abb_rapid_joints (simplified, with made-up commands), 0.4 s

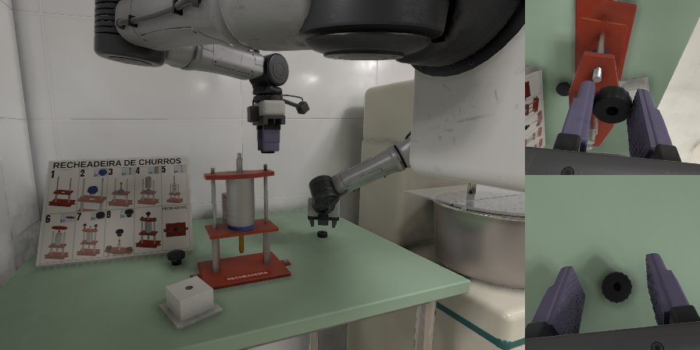R joints 71 7 -109 55 -145 65 106, 694 -105 868, 61 -35 -71, -49 -87 0, 57. L joints 98 34 -98 99 97 -86 153, 533 142 1131, -1 1 -100, -100 3 1, 32. Torso joints 424. Base. Camera -161 387 1174, 94 -31 -15, -32 -95 -1
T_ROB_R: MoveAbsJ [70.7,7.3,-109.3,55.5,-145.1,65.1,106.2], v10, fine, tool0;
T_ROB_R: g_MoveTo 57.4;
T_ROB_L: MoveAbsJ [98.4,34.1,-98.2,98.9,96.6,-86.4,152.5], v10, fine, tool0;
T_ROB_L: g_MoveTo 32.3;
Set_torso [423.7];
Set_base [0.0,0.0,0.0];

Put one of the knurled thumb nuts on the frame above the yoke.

T_ROB_R: MoveAbsJ [70.7,7.3,-109.3,55.6,-145.0,65.2,106.1], v10, fine, tool0;
T_ROB_L: MoveAbsJ [99.4,33.2,-98.9,95.9,97.2,-86.6,152.2], v50, fine, tool0;
T_ROB_L: g_MoveTo 23.1;
